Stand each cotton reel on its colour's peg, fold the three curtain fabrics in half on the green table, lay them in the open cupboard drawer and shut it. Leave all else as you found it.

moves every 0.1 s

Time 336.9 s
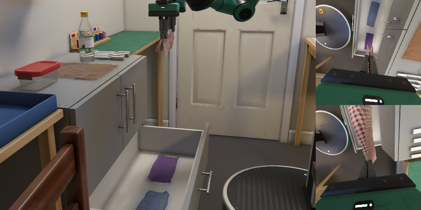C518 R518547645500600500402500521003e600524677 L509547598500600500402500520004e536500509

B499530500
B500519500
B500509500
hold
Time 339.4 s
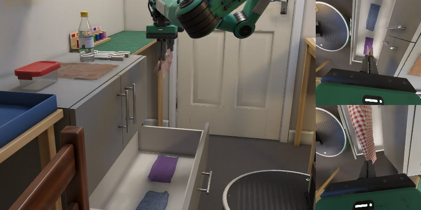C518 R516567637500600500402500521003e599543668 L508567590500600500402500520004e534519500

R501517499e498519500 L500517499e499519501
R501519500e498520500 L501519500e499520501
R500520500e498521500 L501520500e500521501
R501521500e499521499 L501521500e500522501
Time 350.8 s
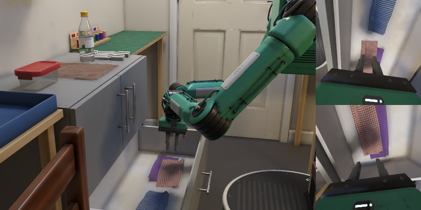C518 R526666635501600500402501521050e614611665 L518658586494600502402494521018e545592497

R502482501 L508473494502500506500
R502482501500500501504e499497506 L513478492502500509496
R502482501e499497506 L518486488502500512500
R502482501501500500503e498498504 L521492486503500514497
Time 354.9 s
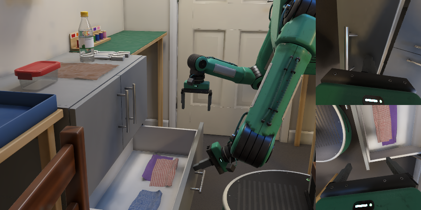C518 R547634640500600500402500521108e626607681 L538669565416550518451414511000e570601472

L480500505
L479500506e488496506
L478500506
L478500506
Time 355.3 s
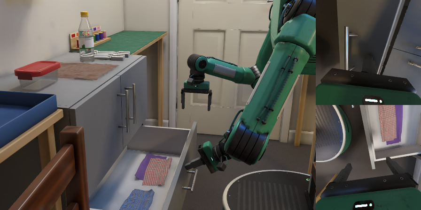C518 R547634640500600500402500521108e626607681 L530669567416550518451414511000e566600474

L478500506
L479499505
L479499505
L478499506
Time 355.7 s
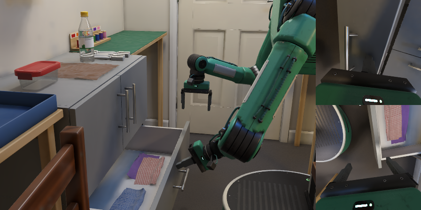C518 R547634640500600500402500521108e626607681 L521669569416551518450414511000e563599476

L478499506e489496507
L479499506e489496507
L479499506e491497507
L479499506e492497507
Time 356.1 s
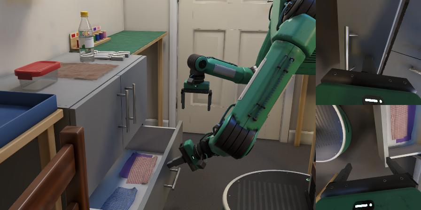C518 R547634640500600500402500521108e626607681 L512669571416551518450414511000e559598478

L478499506e492497508
L478499506e492497508
L479499506e492497508
L479499506e492497508
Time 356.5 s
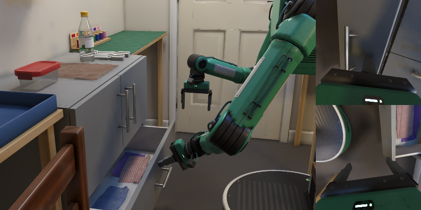C518 R547634640500600500402500521108e626607681 L503669572416551518451414511000e556596481

L479499506e492497509
L479499506e492497509
L479499506e493497509
L479499506e493497509
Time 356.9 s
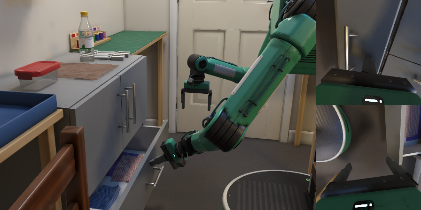C518 R547634640500600500402500521108e626607681 L495669574416551518451414511000e553595484

L479499506e493497510
L479499507e493498510
L481499506e494498510
L484499505e494498509
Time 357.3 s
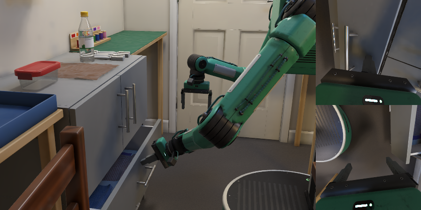C518 R547634640500600500402500521108e626607681 L486669576416551518451414511000e550594488

L486499505e495498508
L487499504e495498508
L488499504
L490499503
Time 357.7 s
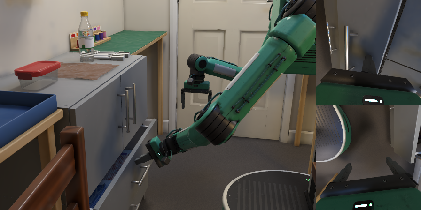C518 R547634640500600500402500521108e626607681 L480669577416551518451414511000e548593491

L492499503
L494499503
L496499502
hold
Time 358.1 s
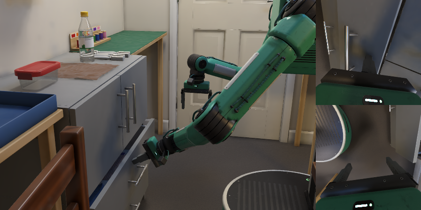C518 R547634640500600500402500521108e626607681 L478669578416551518451414511000e547593492

hold
hold
L497499502
L496499502
L494499503
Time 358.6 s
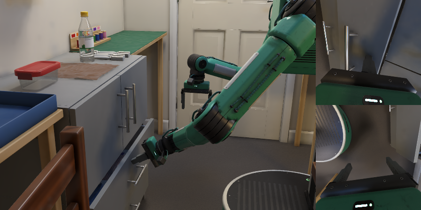C518 R547634640500600500402500521108e626607681 L477669578416551518451414511000e547593492

L494499503
L495499503
L496499502
L495499502
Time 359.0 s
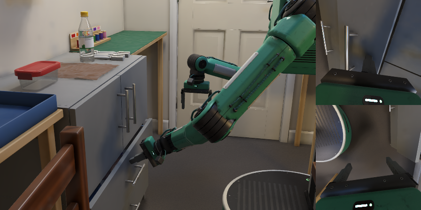C518 R547634640500600500402500521108e626607681 L475669579416551518451414511000e547592493

L494499503
L494499503
L495499502
L496499502
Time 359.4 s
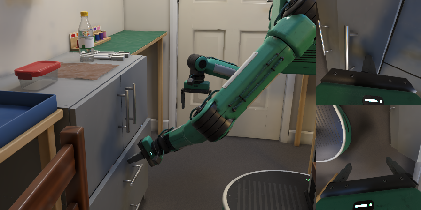C518 R547634640500600500402500521108e626607681 L473669579416551518451414511000e546592494

L496499502
L495499503
L495499503
L497499502
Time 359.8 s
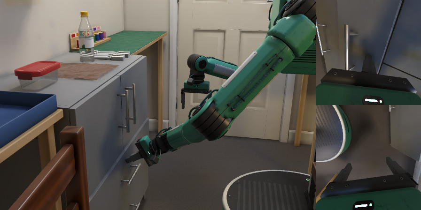C518 R547634640500600500402500521108e626607681 L471669580416551518451414511000e546592496

L498499500
L498499500
L497499500
L497499500
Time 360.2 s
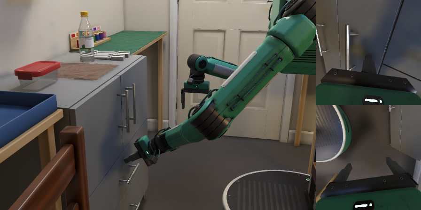C518 R547634640500600500402500521108e626607681 L469669580416550518451414511000e545592496

L498499500
L498499501
L498499501
L497499501
L496499501
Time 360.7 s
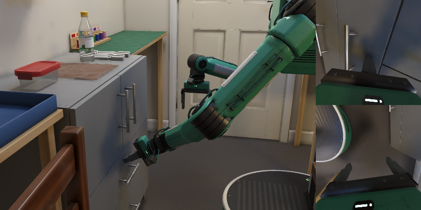C518 R547634640500600500402500521108e626607681 L469669580416551518451414511000e545592497

L494499501
L493499501
L500499500
hold
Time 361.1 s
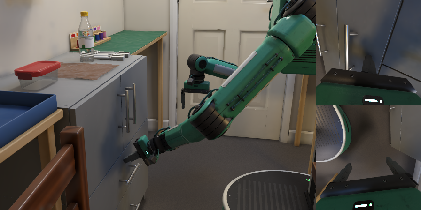C518 R547635640500600500402500521108e626607681 L469669580416551518450414511000e545592497

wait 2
L500499500
hold
L502499499
L507498498
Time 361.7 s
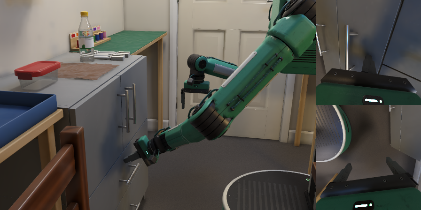C518 R547634640500600500402500521108e626607681 L469669580416551518451414511000e545592497

L513498496501500501500
L519498494
L524498493
L528496492
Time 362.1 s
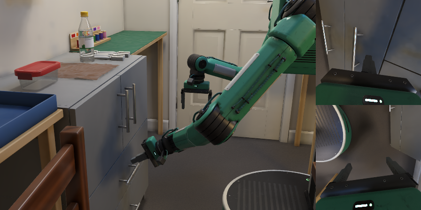C518 R547634640500600500402500521108e626607681 L478668578415550519451413510000e548593492

L531494492500501501522e506501484
L532494492
L531492492500500500540
L530491492500500500522
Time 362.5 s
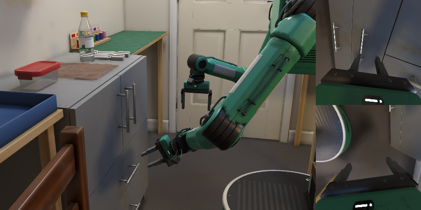C518 R547634640500600500402500521108e626607681 L492665575415549519452413510044e552594484

L531491492500500500523
L531491492
L531490493500500500523e507501488
L530490493e506500489
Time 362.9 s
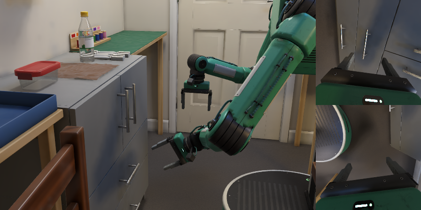C518 R547634640500600500402500521108e626607681 L505661572415550519451413511088e556595478

L528491493500500500516e507501490
L525493493e507502491
L520494495500500501508e506502494
L515495497
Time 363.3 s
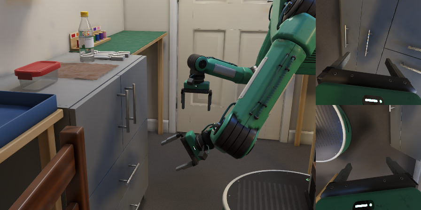C518 R547634640500600500402500521108e626607681 L515659570415549519452413511110e559595474

L510497498
hold
hold
hold
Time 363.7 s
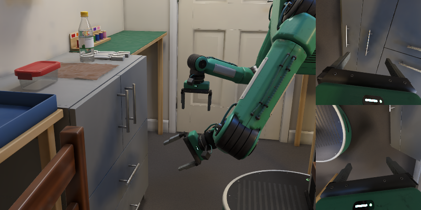C518 R547634640500600500402500521108e626607681 L517658569415549519452413511110e560596473

hold
hold
hold
hold
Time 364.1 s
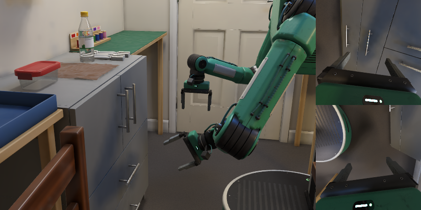C518 R547634640500600500402500521108e626607681 L517658569415549519452413511110e560596473

hold
hold
hold
hold
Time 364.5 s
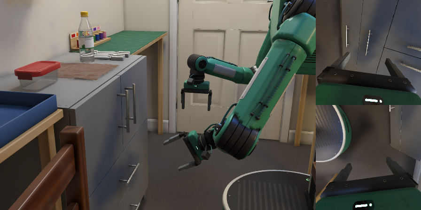C518 R547634640500600500402500521108e626607681 L517658569415549519452413511110e560596473

done
